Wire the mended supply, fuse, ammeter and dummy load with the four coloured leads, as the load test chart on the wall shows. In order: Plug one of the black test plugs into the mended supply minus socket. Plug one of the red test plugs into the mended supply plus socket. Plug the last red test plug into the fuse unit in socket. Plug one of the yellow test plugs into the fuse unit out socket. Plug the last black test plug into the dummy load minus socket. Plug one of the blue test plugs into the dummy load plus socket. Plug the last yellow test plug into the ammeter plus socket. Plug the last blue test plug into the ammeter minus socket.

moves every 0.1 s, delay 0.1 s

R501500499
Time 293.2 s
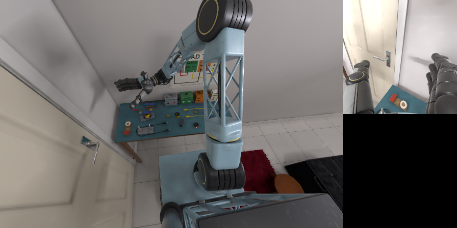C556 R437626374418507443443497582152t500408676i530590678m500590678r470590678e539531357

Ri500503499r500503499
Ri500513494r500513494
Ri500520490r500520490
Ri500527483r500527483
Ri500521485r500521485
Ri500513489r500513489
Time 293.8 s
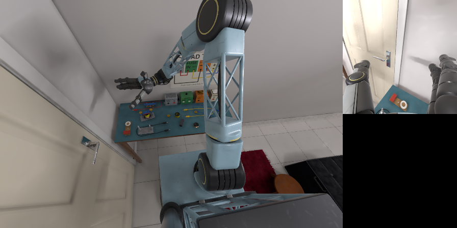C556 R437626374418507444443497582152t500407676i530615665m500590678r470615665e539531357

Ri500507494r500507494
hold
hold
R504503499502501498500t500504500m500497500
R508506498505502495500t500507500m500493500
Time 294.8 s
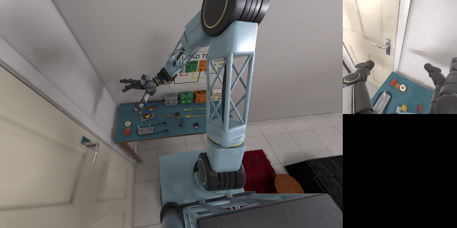C556 R444634372418537456449489585129t500422676i530625657m500574678r470625657e540517339

R523522491522508480500t500506500m500490500
R523523491523508479500t500507500m500489500
R523523492523508479500t500507500m500489500
R523523492522508479500t500508499m500489500
R522523491521507478500t500508499m500489500
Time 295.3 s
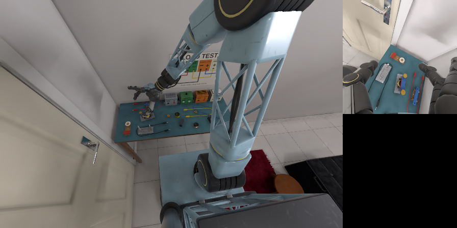C556 R456646369433573488455473585103t500432676i530625657m500558678r470625657e539505313

R521523492520507479500t500509500m500489498
R519521492518507480500t500509500m500488492
R517519493515506482500t500509500m500488487
R511513495511504487500t500509500m500490485
R507510497506502492500t500509499m500491490
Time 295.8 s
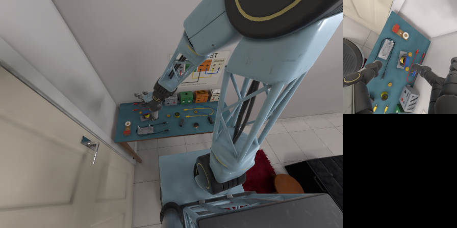C556 R466656367460590518453463580071t500444676i530625657m500538667r470625657e535502300

R506508498503501495500t500510494m500491495
R507509498502501495500t500511490m500490499
R507508498502501496500t500511486m500495500e495500496
R506508497502501496500t500510487m500495500e495500496
R507508498502501496500t500510492m500496500e494500495
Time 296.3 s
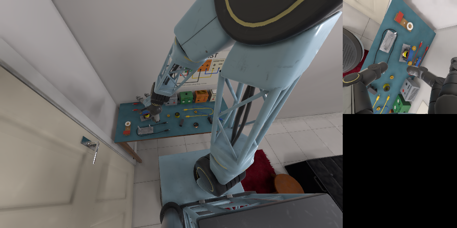C556 R468659366468592523452463579041t500461664i530625657m500526660r470625657e533502299

R506508498503501496500t500508496e491500493
R507508498503502496500t500506499e489500491
R507507497502502496500t500505501e488500490
R510510497501501495500t500506501
R519521496497501493500t500504499i500498502m500494497r500498502
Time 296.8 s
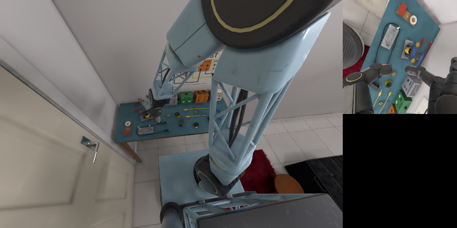C556 R471663365475593527451463579027t500472658i530625657m500522660r470625657e527502296

R529533495493502491500t500501500i500500501m500499500r500500501
R535538495491502490500
R535539494491502491500t500501500m500503501
R531538494492502493500t500502500
R525538495494501495500i500501499r500501499
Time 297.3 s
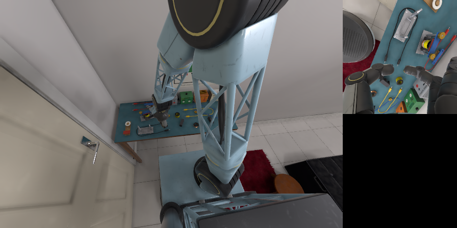C556 R486679362489598516449481584024t500474658i530624658m500521660r470624658e517508310

R517536497496500497500
R511534498497500498500
R506533499
R502531499
R501526499
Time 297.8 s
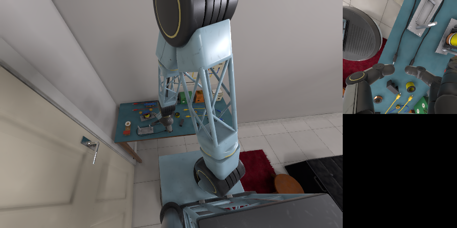C556 R492697361494599510449488585023t500476658i530623658m500522660r470623658e511518329

R501518499
R501509499
R501503499
hold
hold
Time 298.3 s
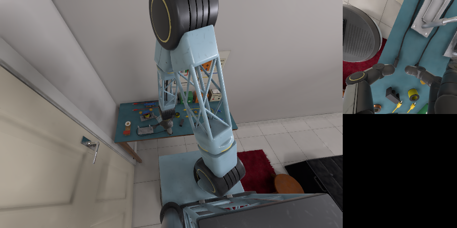C556 R492703361494599510449488585023t500476658i530623658m500522660r470623658e509522334

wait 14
R502501499
hold
hold
R501501500
hold
hold
R501503499
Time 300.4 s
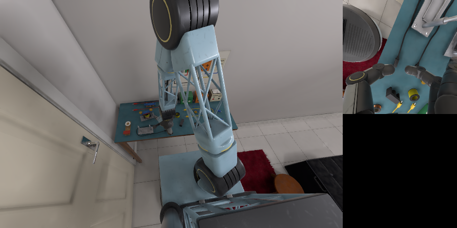C556 R492703361494599510449488585023t500476658i530623658m500522660r470623658e509522334

R501505499
R501507500
R502507500
R502507499
R502507499
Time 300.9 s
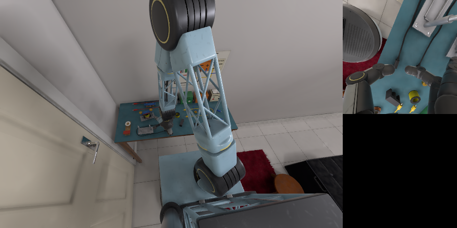C556 R492706361494599510449488585023t500476658i530623658m500522660r470623658e508524337

R501507499
R501507500500501500500
R501506499
R502506499
R502506499
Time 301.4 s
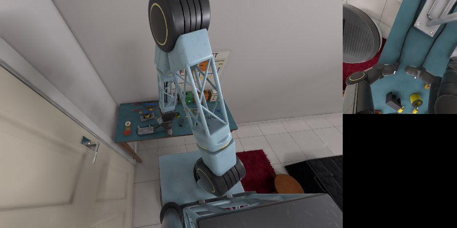C556 R492709361494599510450488586023t500476658i530623658m500522660r470623658e507527340

R502507500
R501507500
R501507499
R501506499
R502506499
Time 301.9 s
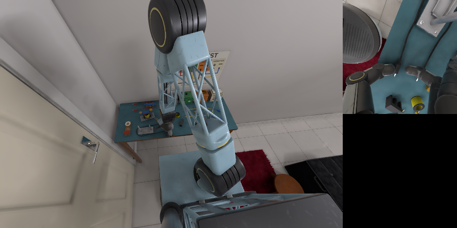C556 R493712361494599510450488586023t500476658i530623658m500522660r470623658e506529343

R502507499
R501507499
R501500500
Rt500498502
Rt500498502
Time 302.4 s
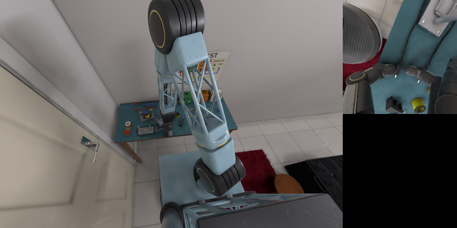C556 R493713361494599510450488586022t500476657i530623658m500522660r470623658e506530344

Rt500499501
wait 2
R499501497t500502500m500498500
R498501495t500504500m500495500
R498502495
R500503498t500504500m500495500
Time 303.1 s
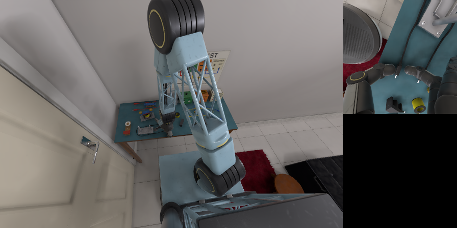C556 R492713360494599510450488586017t500479657i530623658m500519660r470623658e505530344

Rt500503501m500495500
R501502500501500501500m500495500
Rt500502501m500495500
Rt500500499i500501499m500496498r500501499
Rt500506496i500498502m500488492r500498502
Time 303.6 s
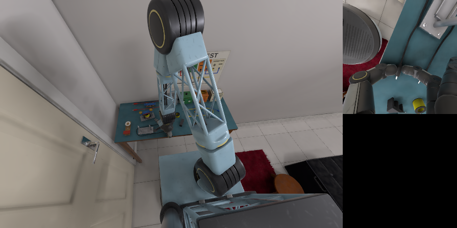C556 R492713359494599511450488586008t500482657i530623658m500514660r470623658e505530344

Rt500511493i500494505m500480486r500495505
Rt500513493i500491507m500479487r500491507
Rt500514493i500491507m500479487r500492507
Ri500494504m500478487r500492506
R500502500t500514493i500498502m500478486r500492505
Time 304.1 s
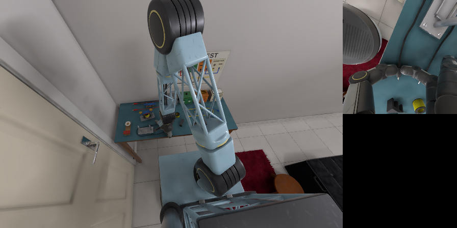C556 R492713359493599511450487586005t500483656i530610669m500512659r470615666e505530344

Rr500495503
R501503500
Ri500499501
Ri500496502r500505497
hold
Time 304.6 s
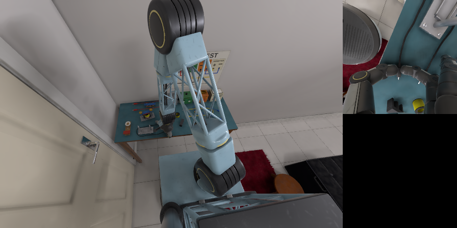C556 R492713359493599511450487586004t500484656i530608670m500512659r470603674e505530344

hold
Ri500512492r500506496
Ri500514490r500506496
Ri500513490r500505496
Ri500511491r500505496
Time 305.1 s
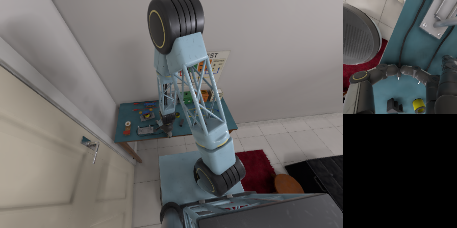C556 R492713359493599511450487586004t500484656i530615665m500512659r470611668e505530344

Ri500510492r500505496
Rr500506496
hold
hold
hold
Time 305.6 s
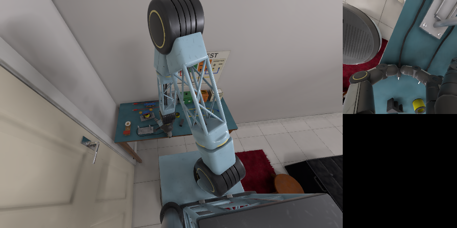C556 R492713359493599511450487586004t500484656i530626656m500512659r470615665e505530344

R501494500500498500500
R500485500500496500500
R499473499500494500500
R496465498501493501500
R489460497502492502500
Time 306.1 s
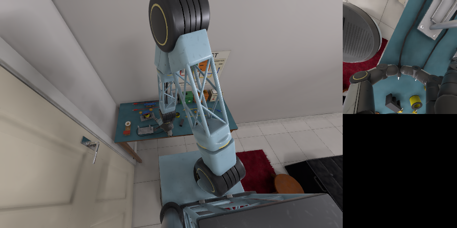C556 R492706359493599510445487583004t500484657i530625656m500512659r470616665e510522335

R480460495503492503500
R470460493505492504500
R462460491506492505500
R458459490506492505500
R457459491506493506500
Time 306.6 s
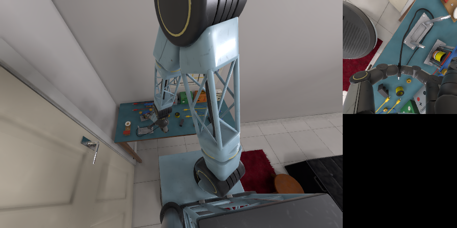C556 R478685357485597517435478573004t500484657i530625656m500512659r470616664e515509311

R458460491506493506500
R460461491506493506500
R460462491506493506500
R462464491506493506500
R463465492506494506500
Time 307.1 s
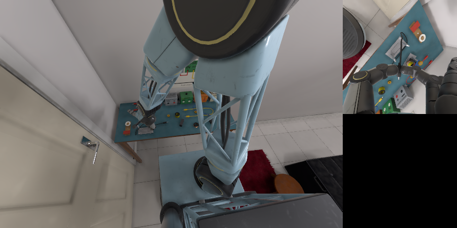C556 R456665353473593524430464561004t500484657i530625656m500512659r470616664e521503292

R463465492506494505500
R463464493506493505500
R462461498508491505500
R472466510509491504500
R494484528509491500500
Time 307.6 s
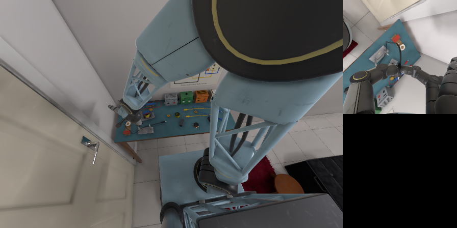C556 R437646351462587531426452547004t500484657i530625656m500512659r470616664e526501283

R516501544509492496500
R528511553509493494500
R531512552509493493500e490504517
R532513552509494493500e489505518
R530512552509494493500e491505520
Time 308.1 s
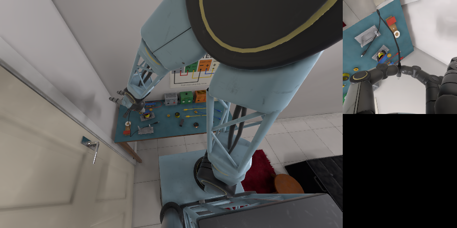C556 R445647373465586538417453529004t500484657i530625656m500512659r470616664e522502291

R530512550508494494500e493506523
R529511547508494494500e495506524
R529511547508494494500
R530512550508494494500
R526511541507495495500
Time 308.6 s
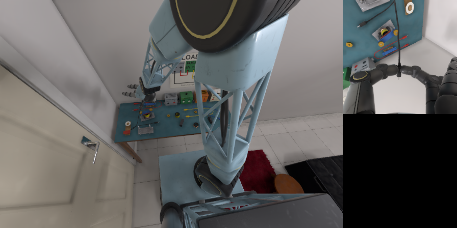C556 R459652396470584546410460515004t500484657i530625656m500512659r470616664e521506306

R521509527505496497500
R516508518503497498500
R514508514501497499500
R513508513501496499500
R514508513501497499500
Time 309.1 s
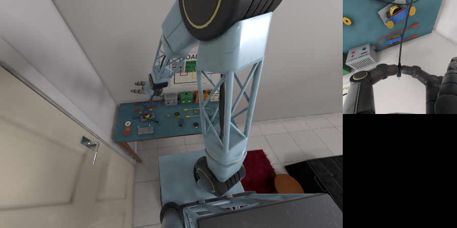C556 R468656409471583548407464506004t500484657i530625656m500512659r470616664e526508317

R513508509500497500500
R510509503498497501500
R510508500497497501500
R509508498496497502500
R508508497496497502500
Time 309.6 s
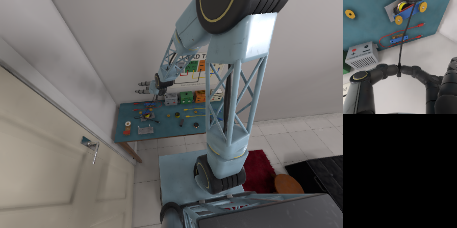C556 R472660412468584545407464502004t500484657i530625656m500512659r470616664e535511325

R509509498496497502500
R509508497497497502500
R509508497497497502500
R509509498496497502500
R509509498496497502500
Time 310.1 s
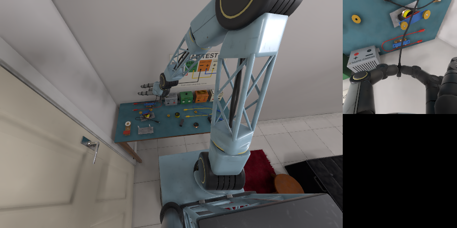C556 R477665411464585538408461499004t500484657i530625656m500512659r470616664e547514333

R509509498496496502500
R511511497495496502500
R514515496493495503500
R516517495492494504500
R517517494492494504500e542520519
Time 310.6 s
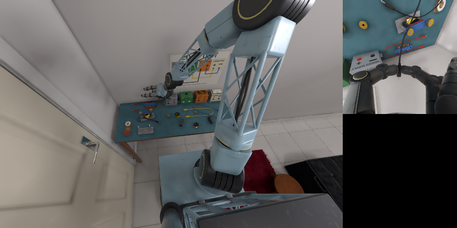C556 R482671409459587527409458497004t500484657i530625656m500512659r470616664e564521343

R517517494493494504500e536519516
R519522492491493504500e540525520
R526530492487490506500e547534526
R530535492486489506500e543539528
R523535495488491506500e533539526
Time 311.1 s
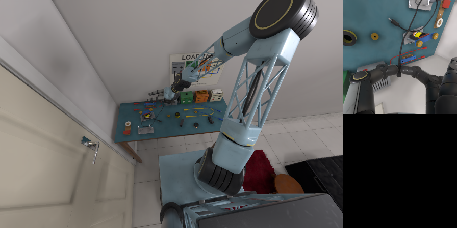C556 R491682405450586506413451492004t500484657i530625656m500512659r470616664e584536355

R515533499492494504500e522534523
R509532504495497502500e511529521
R505530506497498500500e505524519
R501529508e499522518
R500527509e497518515
